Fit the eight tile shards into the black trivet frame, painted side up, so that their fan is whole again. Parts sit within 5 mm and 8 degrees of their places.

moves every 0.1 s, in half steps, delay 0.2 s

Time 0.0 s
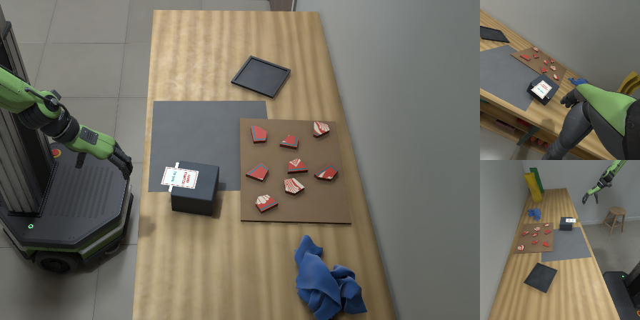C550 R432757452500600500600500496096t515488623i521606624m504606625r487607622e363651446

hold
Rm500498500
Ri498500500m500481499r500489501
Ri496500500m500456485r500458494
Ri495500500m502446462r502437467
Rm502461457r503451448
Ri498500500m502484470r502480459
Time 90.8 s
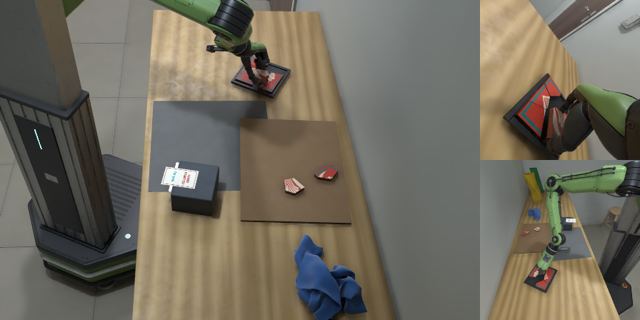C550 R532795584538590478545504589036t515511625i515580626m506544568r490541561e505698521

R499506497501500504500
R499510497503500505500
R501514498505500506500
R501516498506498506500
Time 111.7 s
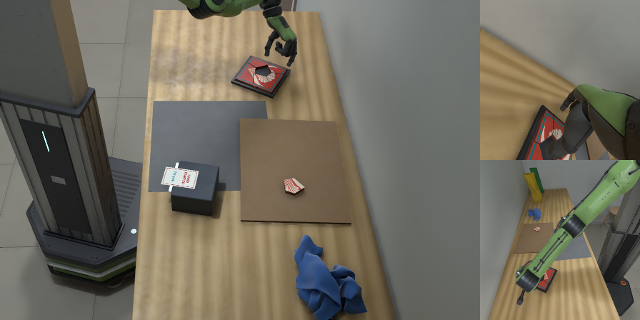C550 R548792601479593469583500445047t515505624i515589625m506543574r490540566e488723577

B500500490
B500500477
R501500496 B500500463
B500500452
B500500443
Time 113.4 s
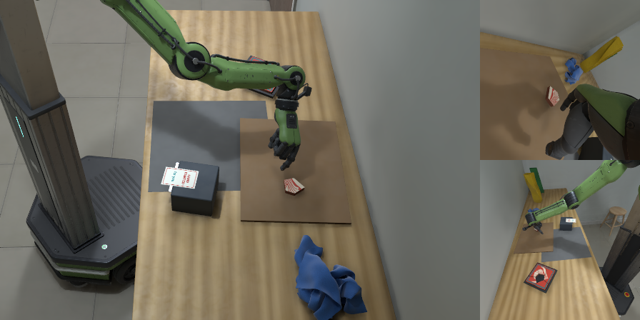C550 R541792491465593488533500406047t515504624i515589625m506543574r490540566e480723511

B500500474
R501498504 B500500486
hold
hold
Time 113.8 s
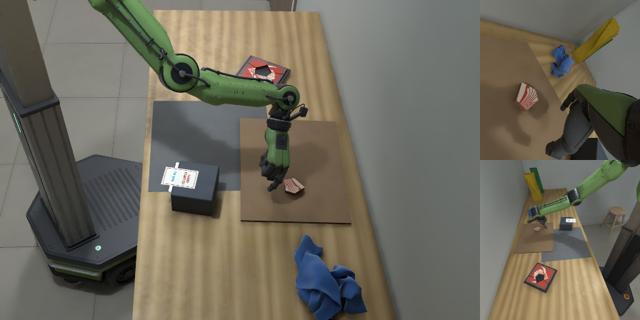C550 R534792476464593491524500403047t515504624i515589625m506543574r490540566e474723500

hold
hold
hold
R500494500
R500484500e500484500
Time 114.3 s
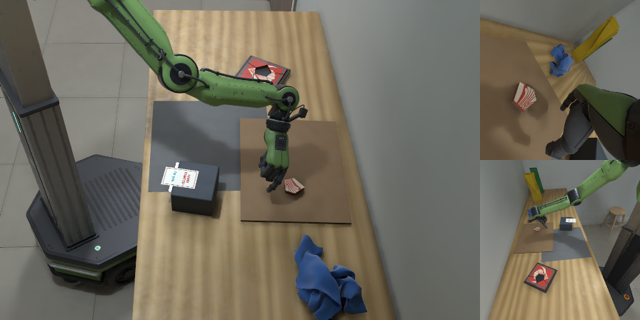C550 R533791475464593492523500403047t515504624i515589625m506543574r490540566e474723499

R500474500e500472500
R499472502e499470502
R497486501
hold
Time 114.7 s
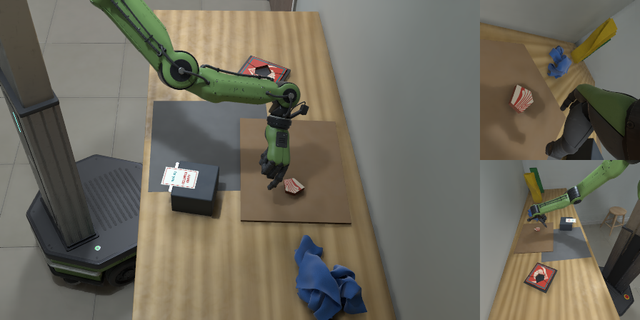C550 R534788475464593492523500403047t515504624i515589625m506543574r490540566e474721499

hold
hold
hold
R508498500501498496500t500505500i500495500
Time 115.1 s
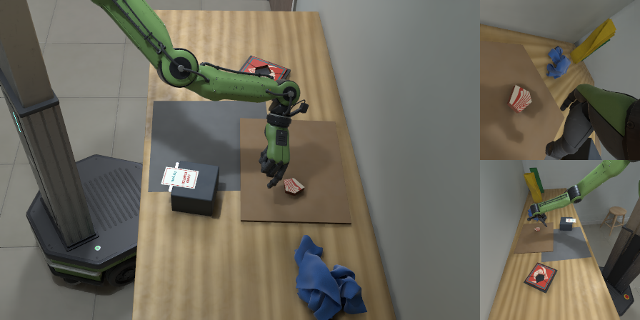C550 R533787475464593492523500403047t515504624i515589625m506543574r490540566e474719499

R518498502501496490500t500506500i500494500
R531500501503494484500t500506500i500494500
R539502502504490480500t500504500i500496500r500500499
R547502502504488474500t500505500i500495500m500500498r500500497
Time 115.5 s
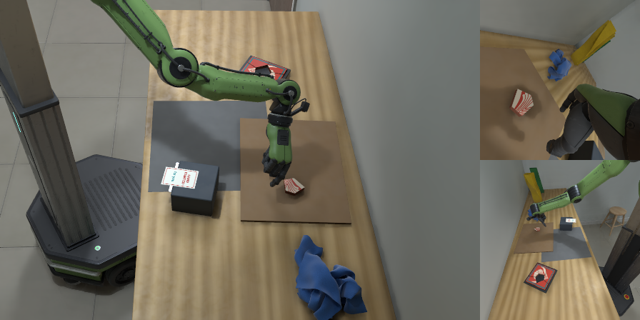C550 R536787475468594492525500403040t515509624i515584625m506543574r490540566e474719499

R549506505505488470500t500501500i500498500m500500501r500500499
R545514504507488471500i500502500m500500501r500500501
R539522504508486473500
R530524503507488477500i500502500
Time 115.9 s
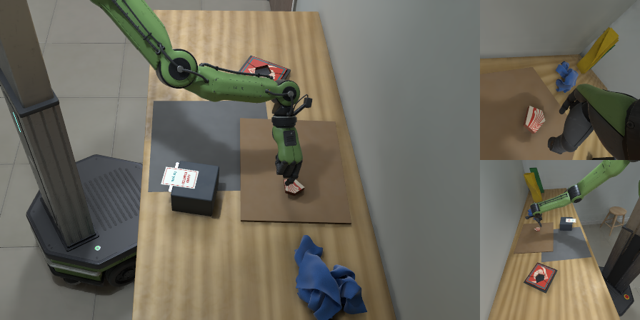C550 R546788476487599493532498405034t515513624i515579625m506543574r490540564e473719498

R524522503506490481500
R516516501504494487500
R510510501503496490500
R504504499502498494500
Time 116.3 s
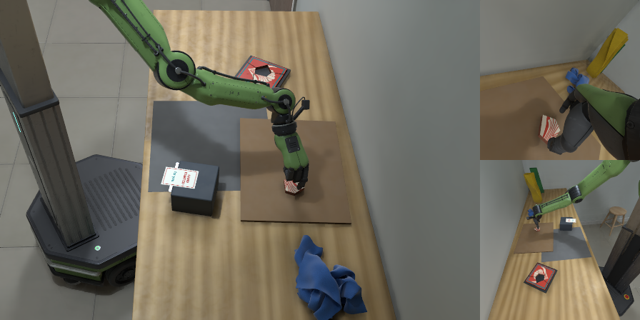C550 R553793476502600498539497408036t515512624i515582625m506543574r490540566e472720498

hold
hold
hold
hold
hold
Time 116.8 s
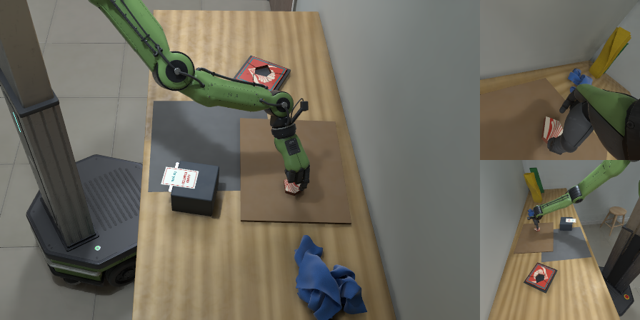C550 R554793476505600499540497409036t515512624i515582625m506543574r490540566e471720497

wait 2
R496514499503500499500
R495528496504500499500
R494534498505500497500
R498526499505498497500
R498520499503498497500
R500510500503500497500
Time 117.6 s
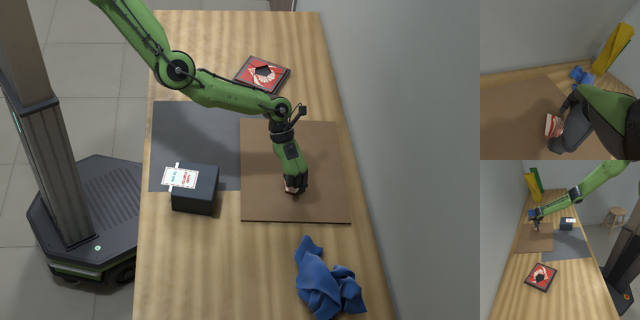C550 R553798476506600501540498408036t515512624i515582625m506543574r490540566e472720499

hold
hold
R500500500
Rt500505500i500495500
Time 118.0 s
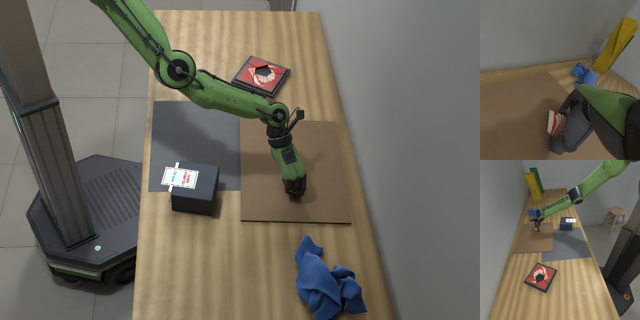C550 R553801476508600503541500409036t515512624i515582625m506543574r490540566e472721500

hold
Rt500505500i500495500
Rt500504500i500495500
Rt500501500i500498500
Rt500503500i500496500m500500498r500500498
R499496502t501504500i501495500m500500497r500500497
R499492502499500502500m500500497r500500497
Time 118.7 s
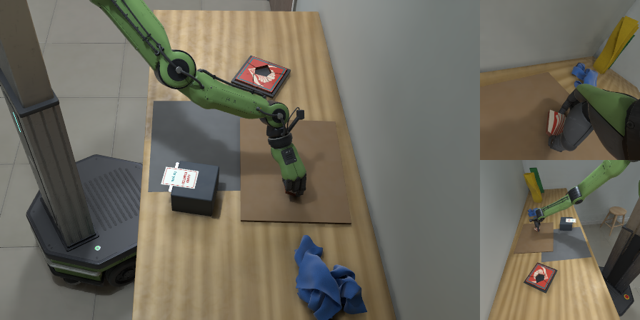C550 R553801476508600503541500409030t515516624i515577625m506543574r490540566e472721500

R500486500497500503500t500505499m500500497r500500497
R502478501497500503500m500500497r500501498
R499472502495500503500
R499468502494500505500
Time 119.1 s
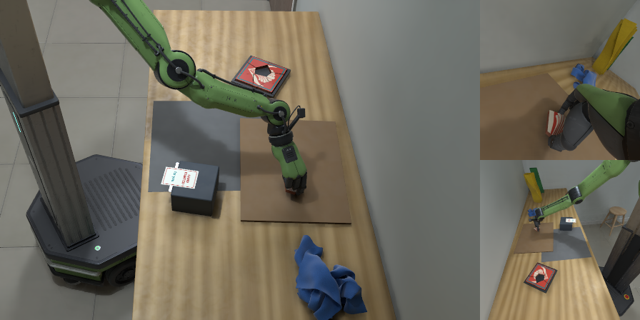C550 R553799476506600502540499409029t515516624i515577626m506544570r490540562e472720499

R500474500
R502484501497500501500
hold
hold
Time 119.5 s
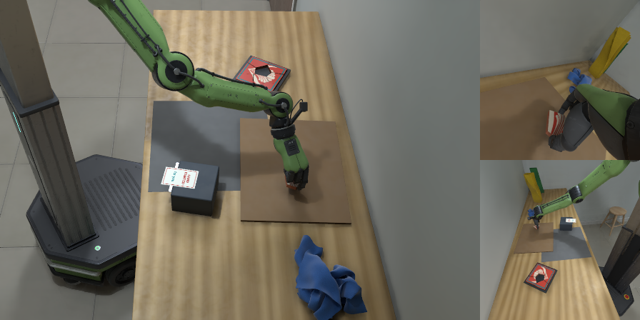C550 R553793476504600498540497409029t515516624i515577626m506544569r490541561e471720497

hold
B500500503
B500500514
B500500530
R501500504 B500500547
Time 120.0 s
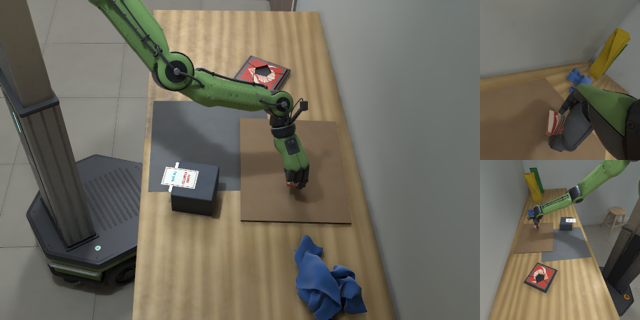C550 R553793476504600498541496409029t515516624i515577626m506544569r490541561e471720497

B500500560
R501498504 B500500569
R499498504 B500500574
B500500574
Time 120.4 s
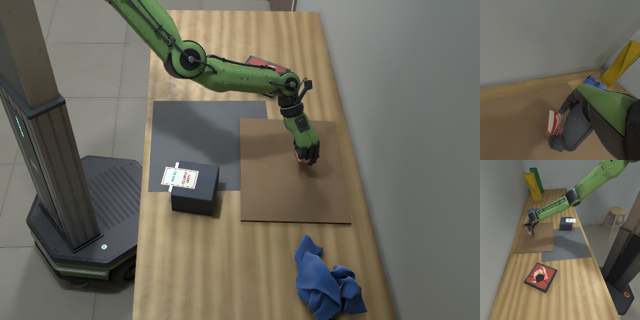C550 R562794497505600499551497414029t515516624i515577626m506544569r490541561e477720508

B500500572
B500500564
Rt501505500i500495499 B500500554
R501498498 B500500539
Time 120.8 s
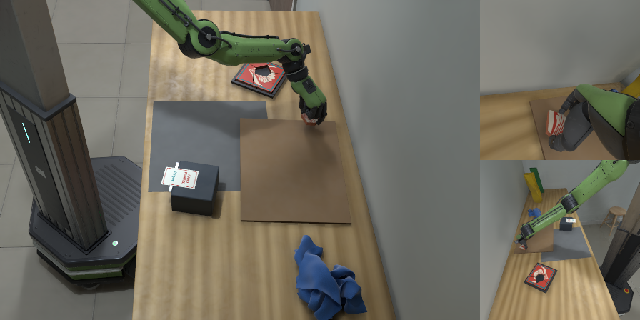C550 R570793541505600500570497428029t515516624i515577626m506544569r490541561e485720529

R501500496 B500500524
R501500496
R501500496
R501500498
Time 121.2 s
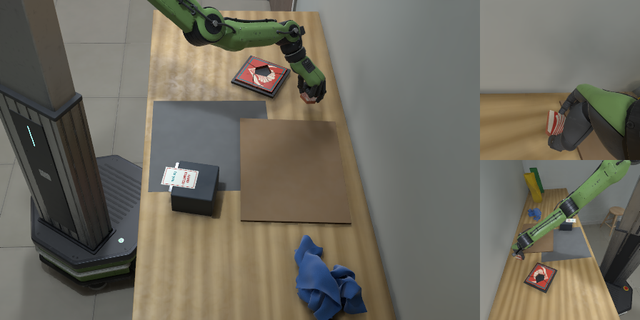C550 R571793559505600500576496436029t515516624i515576625m506544569r490541561e488720542

hold
hold
hold
R495490509498496499500
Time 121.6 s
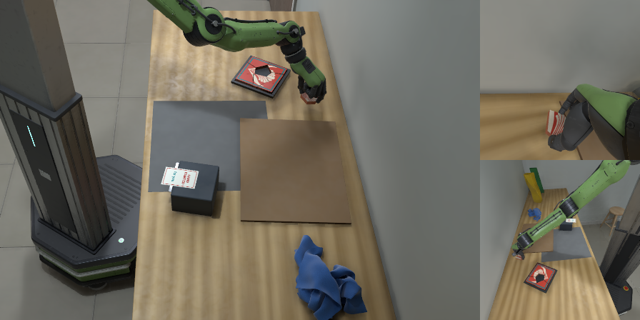C550 R571793559505600500577496436029t516516624i515576625m506544569r490541561e488720542

R492480520498490499500
R483470535497484497500
R476466545497480497500
R461470557499472497500
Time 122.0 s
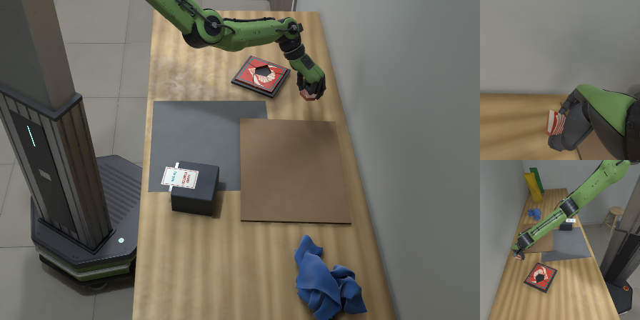C550 R571791561505600499578496438029t516516624i515576625m506544569r490541561e487720540

R450478566500466500500
R441488570502464501500
R439496569504464501500
R436504566503462503500
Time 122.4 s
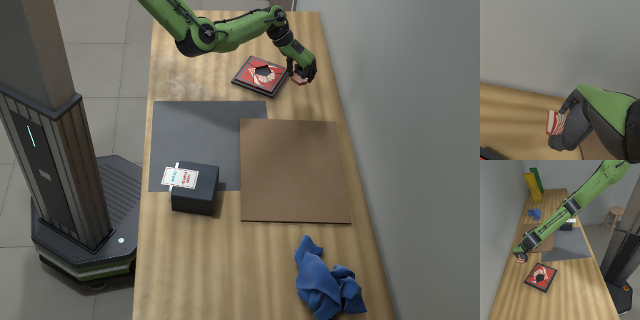C550 R563785572507600499589493454029t516516624i515576625m506544569r490541561e483723534

R434512563503462503500
R434522559505464504500
R435534553505466504500
R445538544505470504500
